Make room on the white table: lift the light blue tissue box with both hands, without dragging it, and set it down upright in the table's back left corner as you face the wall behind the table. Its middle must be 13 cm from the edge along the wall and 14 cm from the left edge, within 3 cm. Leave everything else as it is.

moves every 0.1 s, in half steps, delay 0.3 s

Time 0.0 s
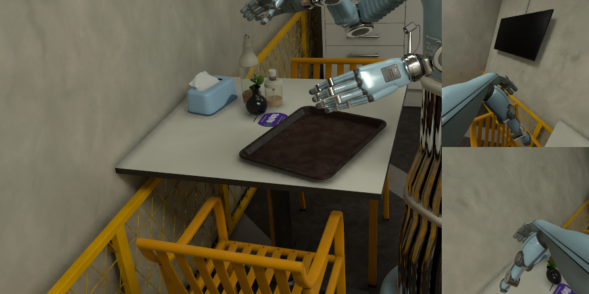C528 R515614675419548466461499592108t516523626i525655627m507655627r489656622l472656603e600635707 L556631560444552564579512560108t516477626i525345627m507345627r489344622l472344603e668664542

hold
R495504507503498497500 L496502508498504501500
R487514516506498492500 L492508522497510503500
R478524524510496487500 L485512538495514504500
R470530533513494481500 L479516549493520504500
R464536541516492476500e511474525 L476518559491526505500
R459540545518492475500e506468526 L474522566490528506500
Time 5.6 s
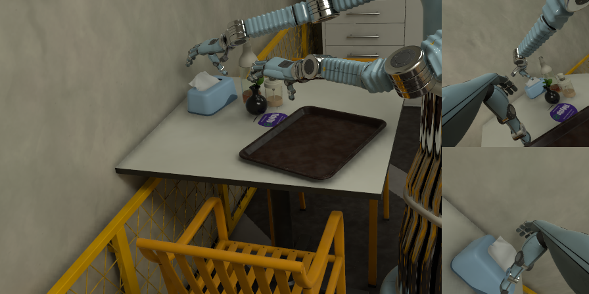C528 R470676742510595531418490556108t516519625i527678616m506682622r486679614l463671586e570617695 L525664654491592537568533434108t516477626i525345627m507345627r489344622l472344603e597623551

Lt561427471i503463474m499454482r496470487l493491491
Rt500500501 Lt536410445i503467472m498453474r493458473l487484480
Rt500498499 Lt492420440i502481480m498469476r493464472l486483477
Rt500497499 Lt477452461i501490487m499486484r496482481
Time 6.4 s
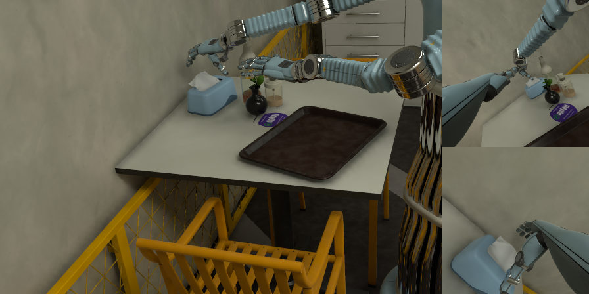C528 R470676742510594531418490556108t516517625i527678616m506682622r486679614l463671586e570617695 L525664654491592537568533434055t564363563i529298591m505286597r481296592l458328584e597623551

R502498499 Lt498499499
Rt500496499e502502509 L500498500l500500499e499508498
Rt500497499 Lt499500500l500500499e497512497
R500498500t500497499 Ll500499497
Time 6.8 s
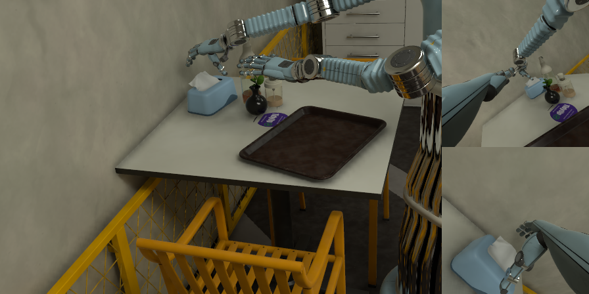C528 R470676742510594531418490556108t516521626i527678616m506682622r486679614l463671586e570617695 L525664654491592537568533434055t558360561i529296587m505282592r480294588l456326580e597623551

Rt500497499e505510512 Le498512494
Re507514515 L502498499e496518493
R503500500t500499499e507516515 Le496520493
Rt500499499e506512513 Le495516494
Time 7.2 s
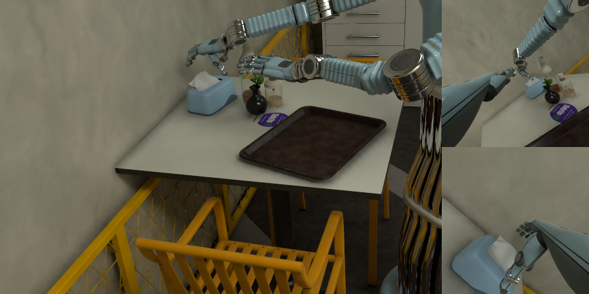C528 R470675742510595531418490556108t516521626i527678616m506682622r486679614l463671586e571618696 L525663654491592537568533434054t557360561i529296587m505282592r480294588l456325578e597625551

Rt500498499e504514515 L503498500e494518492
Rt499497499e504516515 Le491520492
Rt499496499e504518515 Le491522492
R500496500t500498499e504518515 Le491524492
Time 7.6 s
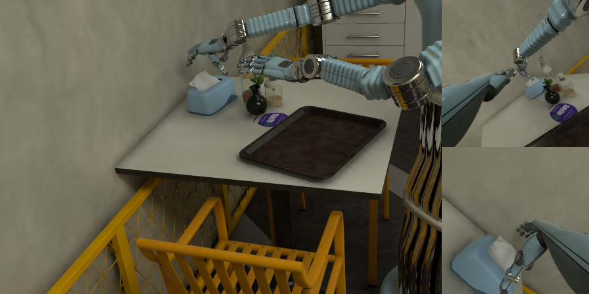C528 R470676742510594531417490556108t516519625i527678616m506682622r486679614l463671586e572621699 L525663654491592537568533434054t557360561i529296587m505282592r480294588l456325577e596629549

Rt500501500e504518515 Le491524492
R502496499e504518515 Le488524492
Rt500500501e504520515 Le486526493
Rt500498499e503520513 Le486526493
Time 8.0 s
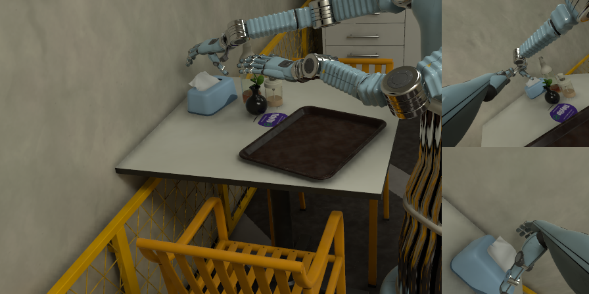C528 R470675742510595531418490556108t516517624i527678616m506682622r486679614l463671586e573625703 L525664654491592537568533434054t557360561i529296587m505282592r480294588l456325577e594634548

Rt500497499e502518512 Le486524493
Rt500496498e502518512 L502496499e486524493
Re501518510 Le485524494
Rt500502501e501518510 Le485524494
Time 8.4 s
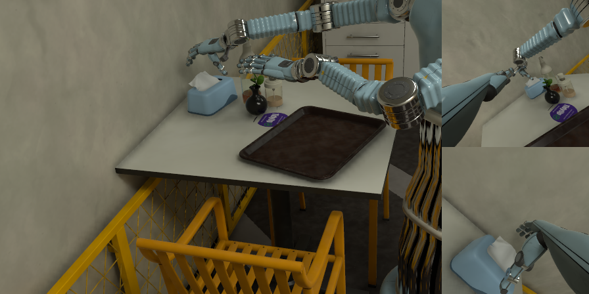C528 R470675742510594531417490556108t516519625i527678616m506682622r486679614l463671586e574630706 L525664654491592537568533434054t557360561i529296587m505282592r480294588l456325577e591639546

Rt500500501e501516510 Le483524496
Rt500499500e499516508 Le483526496
Rt500499499e501518507 Le483524496
Re499516506 Le482522497
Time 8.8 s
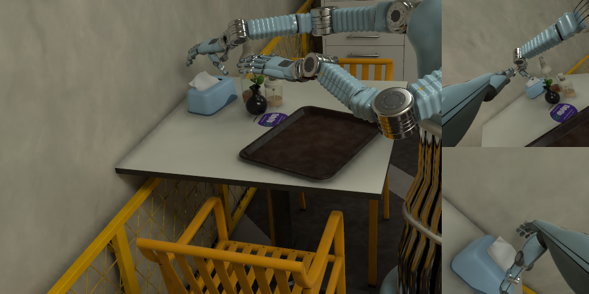C528 R470675742510594531418490556108t516518625i527678616m506682622r486679614l463671586e574634708 L525663654491592537568533434054t557360561i529296587m505282592r480294588l456325577e588645545

Re499516506 Le482524497
Rt500499500e499516506 Le482524497
Rt499497499e498514504 Le482522497
R501498502e500514503 Le482522500
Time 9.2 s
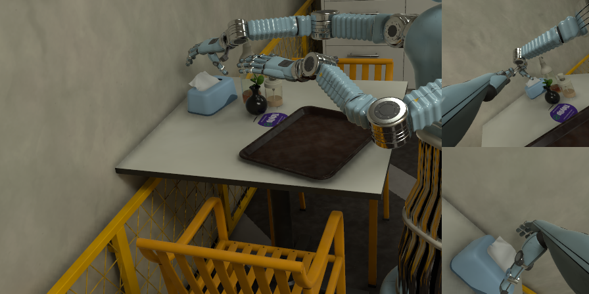C528 R470675742510594531417490556108t516519625i527678616m506682622r486679614l463671586e574637710 L525663654491592537568533434054t557360561i529296587m505282592r480294588l456325577e584650544

Rt499500500e500512503 Le482522500
Rt500501500e498512501 L501500502e482522500
Re498512501 Le482520500
Rt501501500e500510500 Le482520500
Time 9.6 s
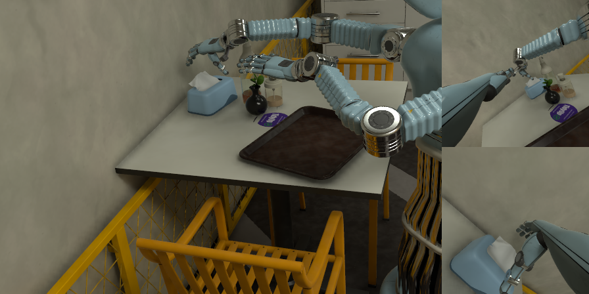C528 R470675742510594531417490556108t515516624i527678616m506682622r486679614l463671586e574641711 L525663654491592537568533434054t557360561i529296587m505282592r480294588l456325577e580655544

Rt500499500e499508498 Le482520500
Rt500498499e499510498 L502500499e482520500
Rt500498499e499512496 Le482520500
Rt500501500e497518497 Le481520503
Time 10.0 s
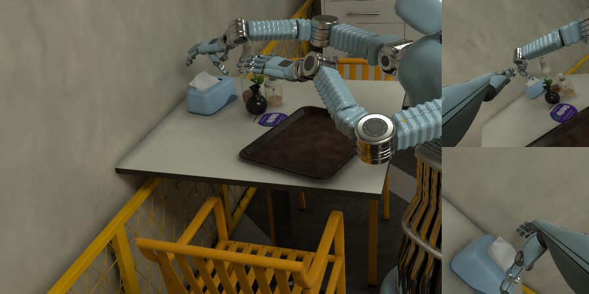C528 R470675742510595531417490556108t516518625i527678616m506682622r486679614l463671586e573643711 L525663654491592537568533434054t557360561i529296587m505282592r480294588l456325577e576660544

R502500499t500501501e497524497 Le483518501
R502500499t500499500e496524498 Le486514502
Re496524498 Le488512502
Rt500501500e496522498 Le490510501
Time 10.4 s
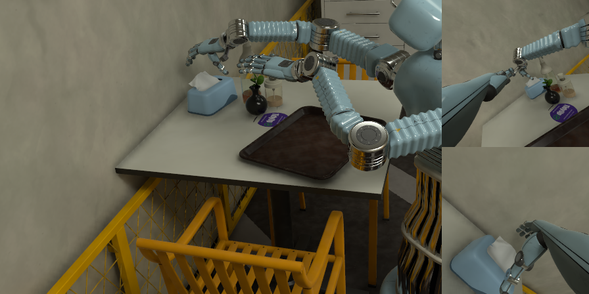C528 R470675742510595531417490556108t516517624i527678616m506682622r486679614l463671586e573646710 L525663654491592537568533434054t557360561i529296587m505282592r480294588l456325577e572664544

Re496522498 L502502499e492510499
R500502500t500502501e496518498 Le493510501
Rt500499500e496516498
L500500500
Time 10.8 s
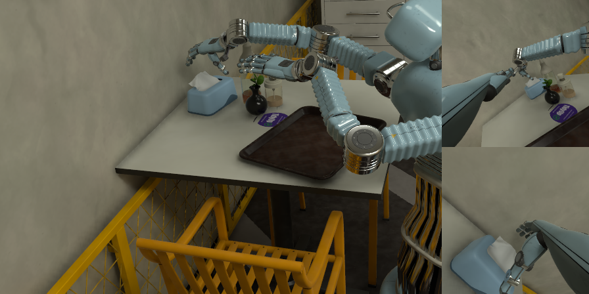C528 R470675742510595531417490556108t515517624i527678616m506682622r486679614l463671586e572651710 L525663654491592537568533434054t557360561i529296587m505282592r480294588l456325577e569666545

Rt500501500e499508498 L500502500e497504500
R502500499 Le496506498
hold
Rt500499500
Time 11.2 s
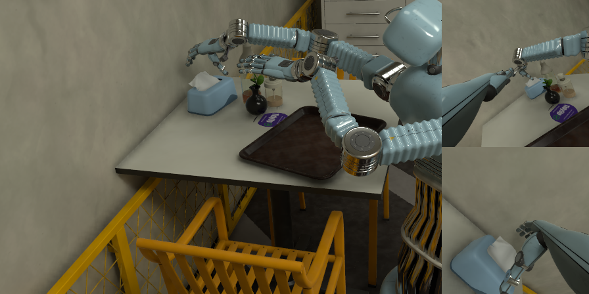C528 R470675742510595531418490556108t516518625i527678616m506682622r486679614l463671586e571654709 L525663654491592537568533434054t557360561i529296587m505282592r480294588l456325577e568668545

Rt500497499
Rt500498499 L502500499
Rt500501500
R502502499t500499500 L500502500
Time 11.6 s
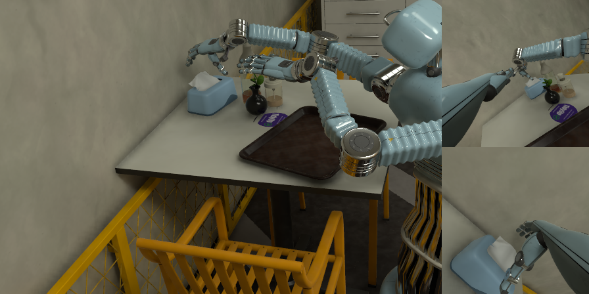C528 R470676742510595531418490556108t516518625i527678616m506682622r486679614l463671586e571656709 L525663654491592537568533434054t557360561i529296587m505282592r480294588l456325577e567668545

R501508502t500497499 L493514504e500496497
R498518504t500498499 L482530507500502500500e501492494
R495526507502498499500t500499499 L472542510497504500500e500502500
R494530508 L466552513e501516510
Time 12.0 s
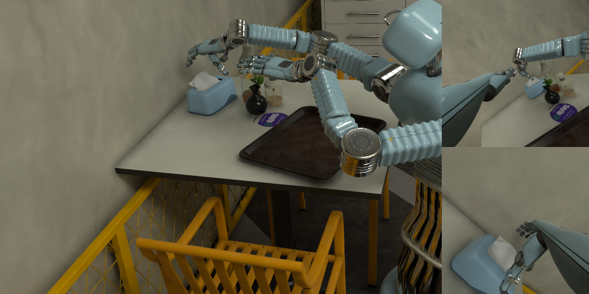C528 R470676742510595531418490556108t516518625i527678616m506682622r486679614l463671586e571656709 L525664654491592537568533434054t557360561i529296587m505282592r480294588l456325577e567668545

R495534509t500499500 L465556514498502501500
R494534508500498500500t500497499 L465556514498504501500
R495532507t500498499 L466558513498502501500
R495530507t500499500 L468558514497502503500
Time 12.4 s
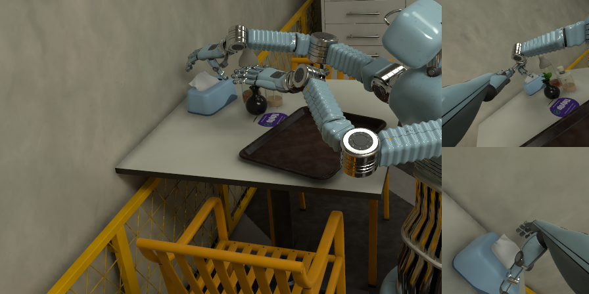C528 R469682744510594532417490555108t516517624i527678616m506682622r486679614l463671586e571657710 L519674657492593536566532432054t557360561i529296587m505282592r480294588l456325577e567669546

R497528505 L468558514497502503500
R497526505502498499500 L466558515498502504500
R498526504t500499499 L468558514
R498524504t500499499e500502500 L468558514498500504500
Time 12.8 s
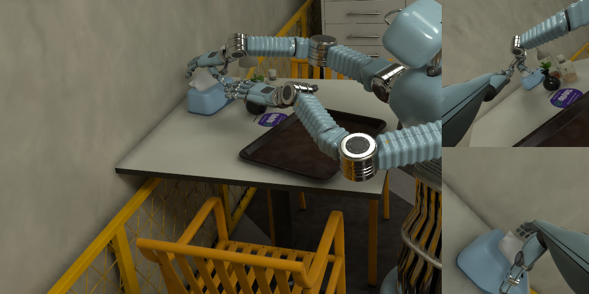C528 R468689746510594532417491554108t516517625i527678616m506682622r486679614l463671586e570660710 L511687660492594534564531430054t557360561i529296587m505282592r480294588l456325577e567674550

R500522503t500499500 L468558514498500504500
R500518503t500498499 L469558513498500504500e502504530
R501520502 L469558513498498507500e500490528
R501518502t500498499 L472556513498498507500e500488531
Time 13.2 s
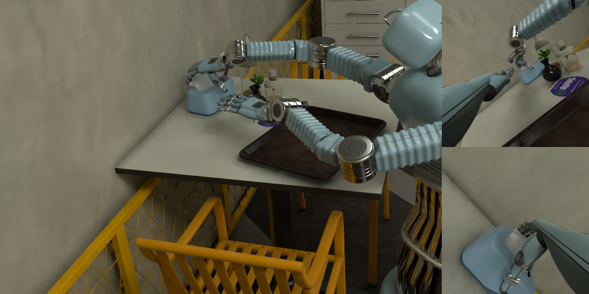C528 R467695747510594533416491553108t516517625i527678616m506682622r486679614l463671586e570661710 L503700664490594532563531428054t557360561i529296587m505282592r480294588l456325577e568679556

R503516500t500499499 L475552511498498507500e501492533
R503512500t500498499 L479544510498498507500e503496531
R503508500 L484532506499498506500e503500526
R502504499 L490522503e504500520
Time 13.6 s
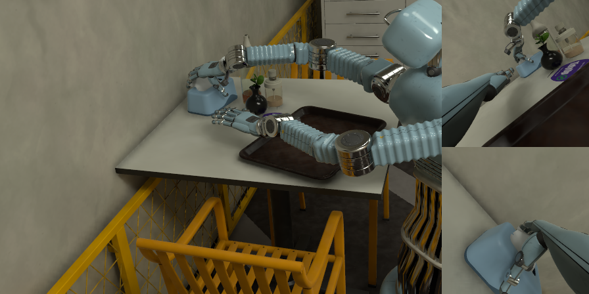C528 R467700748510594533416491553108t516516624i527678616m506682622r486679614l463671586e570663710 L497713667487594531562532428054t557360561i529296587m505282592r480294588l456325577e568678563

R502502499 L496510501500498503500e502500512
L500502500e501500504
hold
hold
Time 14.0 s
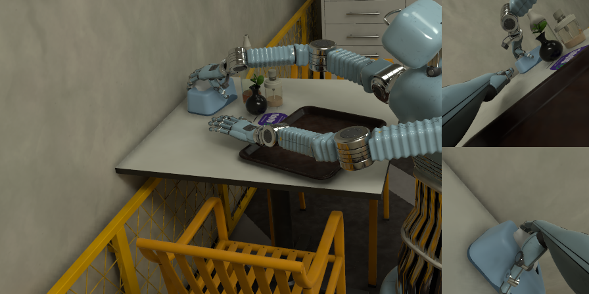C528 R467701748510594533416491553108t516514623i527678616m506682622r486679614l463671586e571664710 L493720668483594530561534429054t557360561i529296587m505282592r480294588l456325577e569678568

hold
hold
Rt500505501i499493505m501493504r501493505
Ri500493505m501492505r502493505
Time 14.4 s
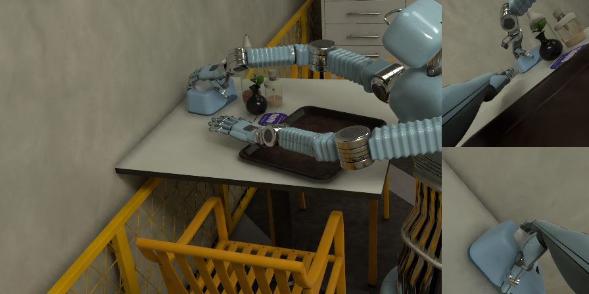C528 R467702748510594533416491553108t516514623i527678616m506682622r486679614l463671586e571664710 L493720668482594530561534429054t557360561i529296587m505282592r480294588l456325577e569678569

Ri502493505m501492504r502493505
Rt500504500i502492505m501492504r501492505
Ri501492505m500492504r500492504
Rt500503500i499492504m500492504r500492504
Rt501505501i499492504m500492503r500492504
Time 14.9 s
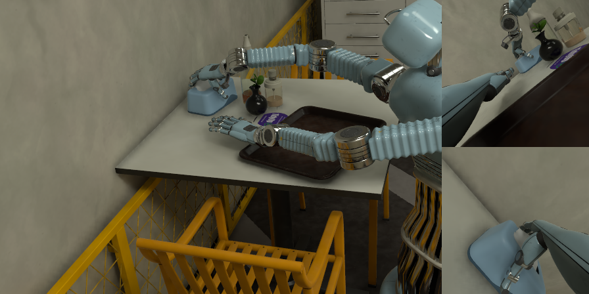C528 R467702748510594533416491553108t516519624i528671621m507673627r488671619l463671586e571664710 L493720668482594530561534429054t557360561i529296587m505282592r480294588l456325577e569678569

Rt501506501i499492504m500492503r500492504
Rt501506502i499492504m500491503r500493503
Rt501507502m500491503r501494502
Rt501507502m500491503r501493503
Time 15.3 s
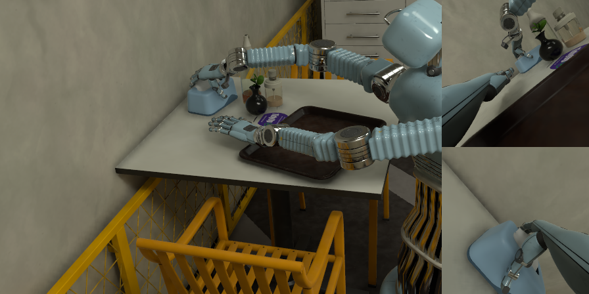C528 R467701748510594533416490553108t516522624i527663625m507663632r488660625l463671586e571664710 L493720668482594530561534429054t557360561i529296587m505282592r480294588l456325577e569678569

hold
R502498499i500493503
R502492499
R503484500
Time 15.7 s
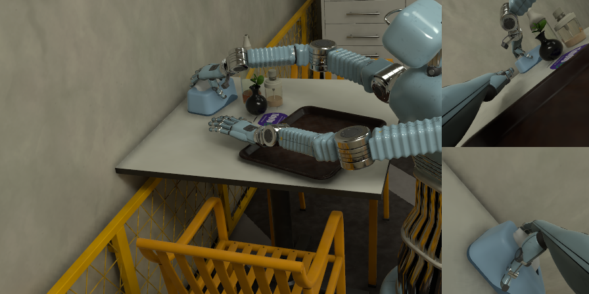C528 R467701748510594533416490553108t517524625i527662625m507658633r488657626l463671586e571664710 L493720668482594530561534429054t557360561i529296587m505282592r480294588l456325577e569678569

R503474500
R502466499
R500474497 L502498499
hold
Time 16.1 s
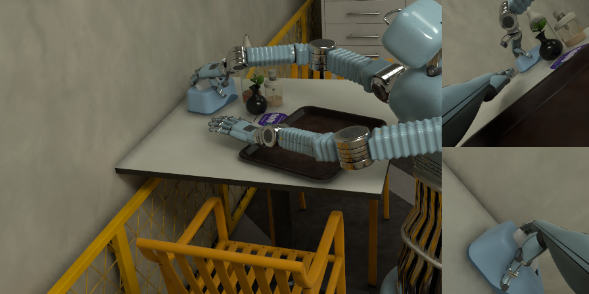C528 R467700748510594533416491553108t518524625i527661625m507658634r488657627l463671586e571664710 L493720668482594530561534429054t557360561i529296587m505282592r480294588l456325577e569678569

hold
hold
hold
hold
R503494497
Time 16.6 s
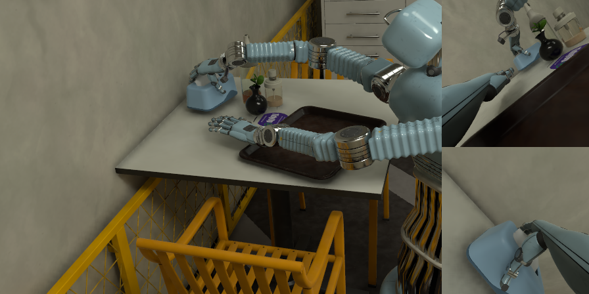C528 R467696748510594533416491553108t518524625i527661625m507658634r488657627l463671586e570662710 L493720668482594530561534429054t557360561i529296587m505282592r480294588l456325577e569678569

hold
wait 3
R501494489
R498492476501496502500
R497492456501492502500
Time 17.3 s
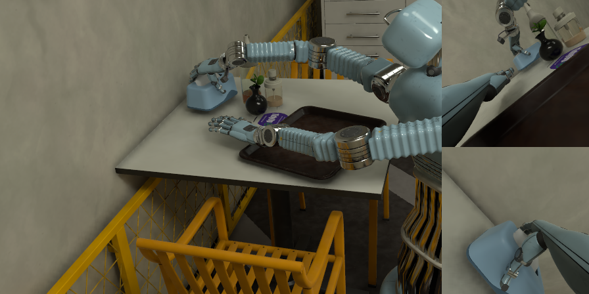C528 R467696748510594533416491553108t518524625i527661625m507658634r488657627l463671586e571662710 L493720668482594530561534429054t557360561i529296587m505282592r480294588l456325577e569678569

R498494442500488500500
R502494428500486500500
R509496417500484500500
R516496413500484500500
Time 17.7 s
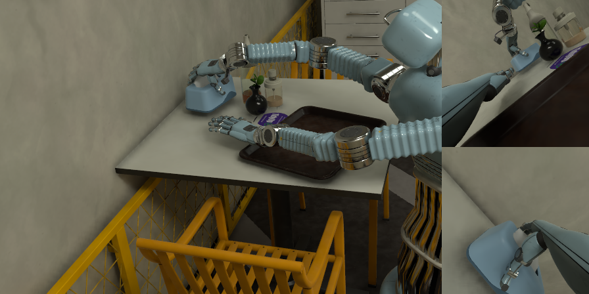C528 R466695741508594533414490550108t518524625i527661625m507658634r488657627l463671586e571662710 L493720668482594530561534429054t557360561i529296587m505282592r480294588l456325577e569678569

R522498417499484498500
R525500427499486498500
R528506440499488498500
R522512455499490498500
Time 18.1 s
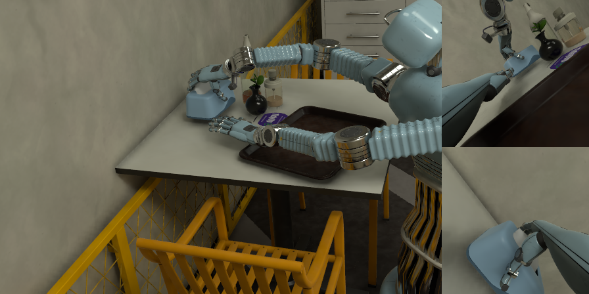C528 R468695723504594534409489539108t518524625i527661625m507658634r488656627l463671586e574664712 L493720668483594530561534429054t557360561i529296587m505282592r480294588l456325577e569678569

R517518470500494500500
R508520485 L504498507
R505516496500498497500 L507498518
R502510499 L510500521
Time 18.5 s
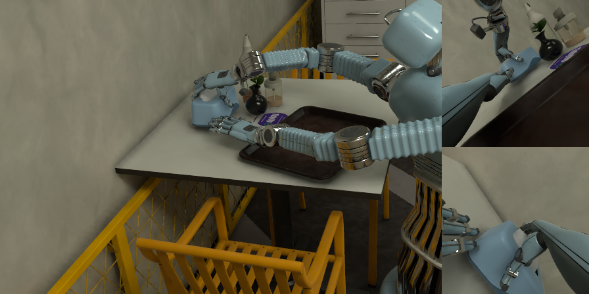C528 R473697712501594534406490531108t518524625i527661625m507658634r488656627l463671586e577668714 L493720668482594530561534429054t557360561i529296587m505282592r480294588l456325577e569678569

R502506499 L510498518
L506498510
Lm503499498
hold
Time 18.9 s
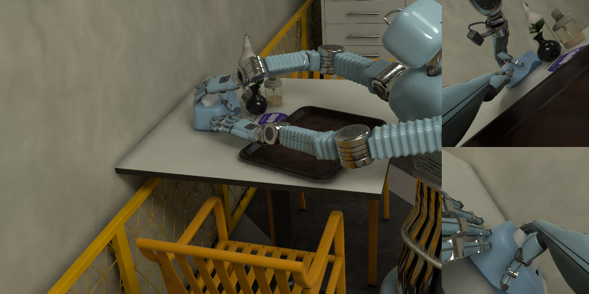C528 R474701711502594534405491531108t518524625i527661625m507658634r488657627l463671586e578670714 L494720671482594530562534429054t557360561i529296587m503283593r480294588l456325577e569678571

R502500496 Lm504498497
Re501494502
R502496496 L508494504500502497500m505498497
R503492497500500500500 L509490505505504496500e497484500
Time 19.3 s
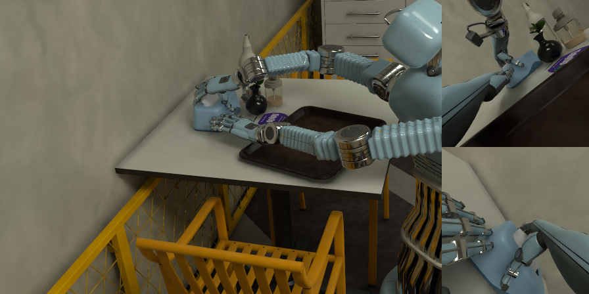C528 R473701711502594534405490531108t518524625i527661625m507658634r488657627l463671586e578670714 L494720672482594530562535430054t557360561i529296587m502283593r480294588l456325577e570679573

R503484497 L511484509509504495500m505498496e497478500
R503476495 L513478510510502494500e497482497
R502470493 L513474510515502490500m505498496e496490493
R501466492 L516468510519502489500m505498496e497492490
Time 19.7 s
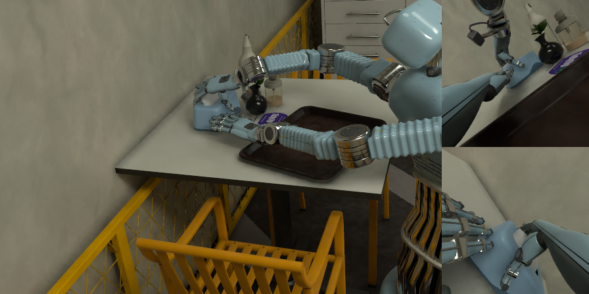C528 R474700711502594534406490531108t518524625i526661625m507658634r488657627l463671586e578669714 L494720673484593533563535431054t557360561i529296587m503283593r480294588l456325577e570679572

R495464488500494500500 L515466508521502488500e495490488
R490460485500490500500 L514464504521502488500e494484487
R485462479500486500500 L509464498521502488500e493486482
R481462474501484502500 L508464494521500488500m505499499e496502480
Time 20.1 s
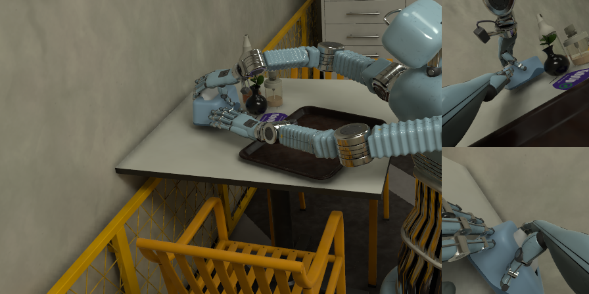C528 R474695711502594534405491531108t518524625i526661625m507658634r488657627l463671586e578667714 L495714675491589545567539437055t557360561i529296587m504282590r480294588l456325577e569677572

R481468474501484502500 L506470492518500490500m505500500e499516480
R484474477501486502500 L506476492515502493500m504500501e500516482
R492486484 L506486495e500510487
R498494491501496502500 Lm503501502e501506494
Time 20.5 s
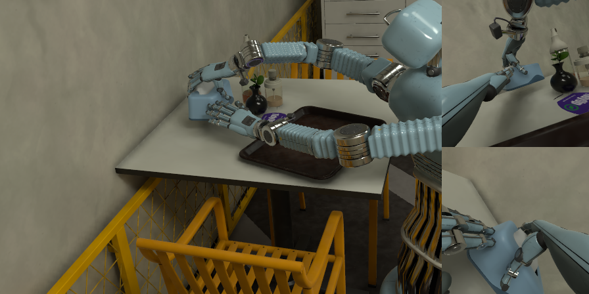C528 R470687707498594534403491521108t518524625i526661625m507658634r488657627l463671586e576664713 L496707675498581559572542444055t557360561i529296587m505281589r480294588l456325577e568676569

Le500504497
Le500504497
Lm503500500e500504497
Le500502497
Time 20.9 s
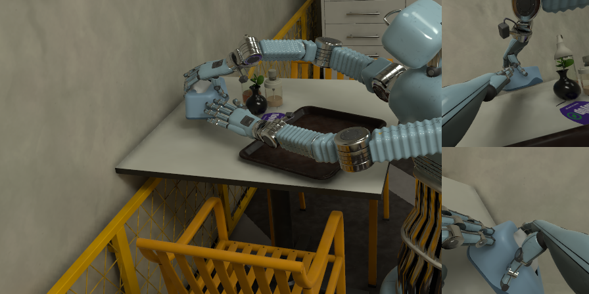C528 R468685705496594534402490516108t517524625i526661625m507658634r488657627l463671586e575663712 L495705674500577563573543447055t557360561i529296587m505281591r480294588l456325577e568678567

Le502502499
L510496502e502502499
R502496496 Le500504497
hold
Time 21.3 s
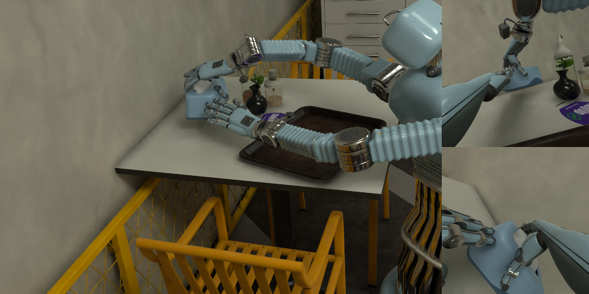C528 R468685705496594534402490516108t517524625i526661625m507658634r488657627l463671586e575663713 L495705674500577563573543447055t557360561i529296587m505281591r480294588l456325577e568678567

hold
hold
hold
R494490487500494500500 L507490499505502496500
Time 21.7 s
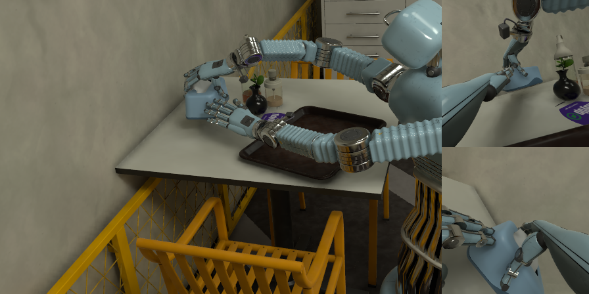C528 R468685705496594534402490516108t517524625i526661625m507658634r488657627l463671586e575663713 L495705674500577563573543447055t557360561i529296587m505281591r480294588l456325577e568678567

R486484477500486500500 L506484495509500492500
R479480468502482499500 L507478489515502490500m504501500
R476480462501478502500 L506474485517502486500e506532482
R472484458501476502500 L505476481520502480500m504501501e503522482
R473488458500476500500 L503474479520504478500m504502502e503520482
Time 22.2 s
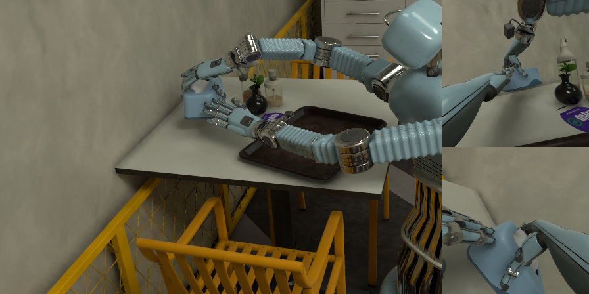C528 R466684703495594533401491510108t517524625i526661625m507658634r488657627l463671586e574662712 L495703673502574568575543450055t557360561i529296587m504281591r480294588l456325577e568678566

R471492456500478500500 L501476476519506476500m504502503e503518482
R475494458500482503500 L502476475518506475500e502510483
R481496461500486503500 L504476476518506475500m503502503e500504484
R483498464500488503500 L504478476517508473500
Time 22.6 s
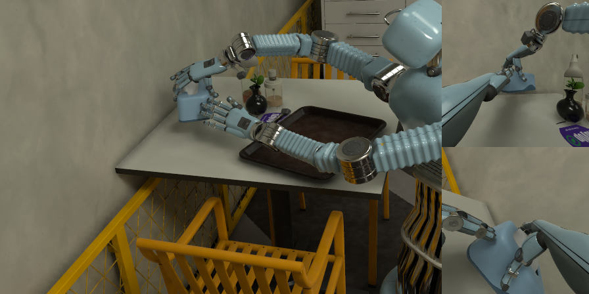C528 R459682695490594532401492493108t517524625i527661625m507658634r488657627l463671586e571656710 L494698669512561578582538458054t557360561i529296587m505282590r480294588l456325577e569683562

R485502466500490503500 L502480477517508473500m503502504
R487504469 L502482477515508472500m503501503
R487504469500498500500 L499482477515506472500
R485504466500498500500 L495482475517504473500m503502504
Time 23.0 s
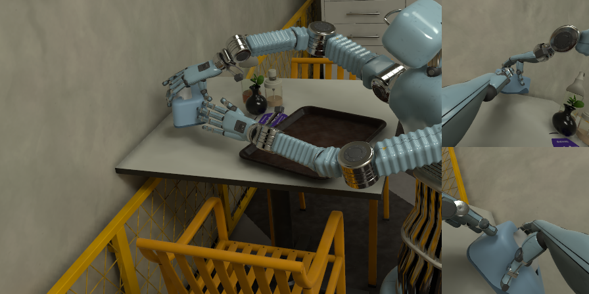C528 R454682687486594531402491482108t517524625i527661625m507658634r488657627l463671586e569647706 L494693663525546585588526460054t557360561i529296587m505283591r480294588l456325577e569684557

R483506464 L491484474517502473500m502501503
R480510464500502503500 L485488473517502473500
R476512462500504503500 L480490473518500475500
R475514458500504500500 L478492471519498473500m501501502
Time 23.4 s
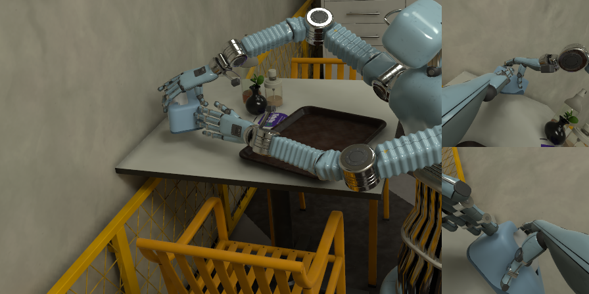C528 R451684681485594531402491480108t517524625i527661625m507658634r488657627l463671586e566635698 L492689658533528590592512462054t557360561i529296587m506282591r480294588l456325577e569685555

R475514458500504500500 L477494472519496473500m501500501
R475516458500506503500 L474496472518494475500m501500500
R475518458500506503500e466502450 L473496473518494475500m501500499
R475518458500506500500e468514459 L473498473519494476500m500501500
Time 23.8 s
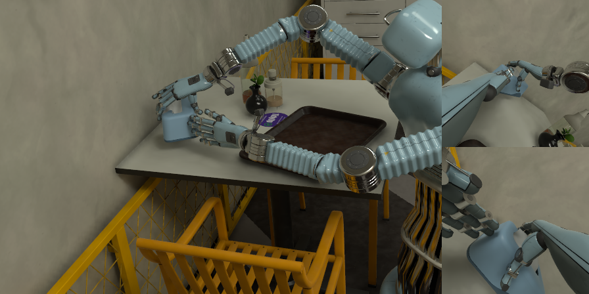C528 R446688674486594531402491483108t517524625i527661625m507658634r488657627l463671586e560628687 L487687651534509594594497466055t557360561i529296587m506282591r480294588l456325577e569686554

R478520464500508500500e473518465 L475498476519494476500
R482522469500506503500e474518469 L475500479519492473500m500502503
R485520476500504503500e481520480 L477498485518492475500m500502504
R489518481498504501500e485522489 L482498491519494476500m499502505
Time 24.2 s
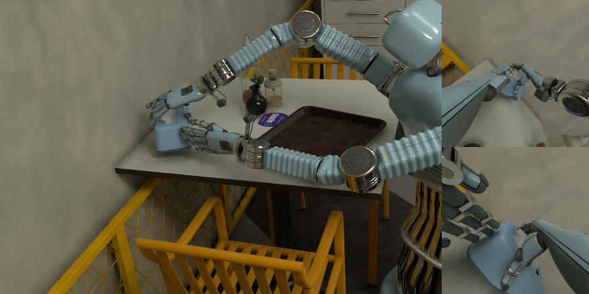C528 R440693666488594532401492488108t517524625i527661625m507658634r488657627l463671586e553629676 L480686645527490596594483472055t557360561i529296587m506281589r480294588l456325577e569686555

R494516490498504501500e489516493 L486498496518494477500
R496512493501502502500 L491496502515496480500m499503505
R501508494501502502500 L498494504511498485500m499502503
R502506496 L498496504511498488500
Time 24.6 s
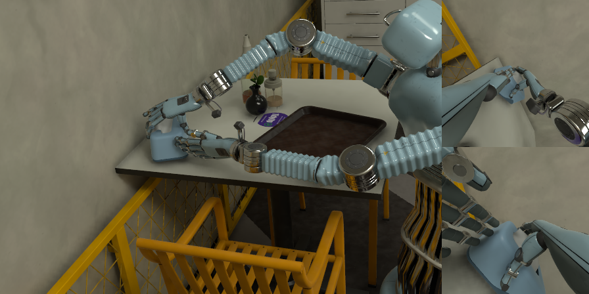C528 R437699662489594532401491492108t517525625i527661626m507658634r488657627l463671586e549633671 L474686642516473595592469475055t557360561i529296587m506281590r480294588l456325577e569686556

R500502497 L501496504509500492500m499502504
R500500497 L504498505
Lm498503504
Lm498502503
